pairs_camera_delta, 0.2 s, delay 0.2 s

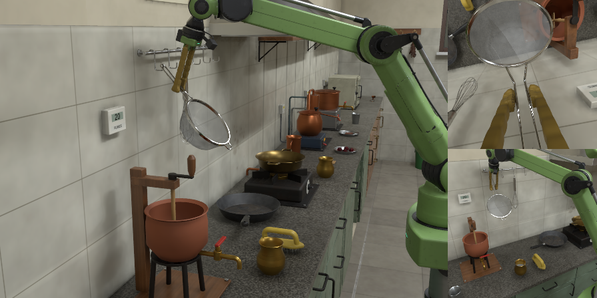R -141 -197 1545, -28 90 33, -35 22 -91, 23. Camera 787, 0 -97 -24

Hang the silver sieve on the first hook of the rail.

position x=-19 y=+17 z=+12 rotation rx=+4.9 ry=-3.1 rz=+12.4 grip=-23
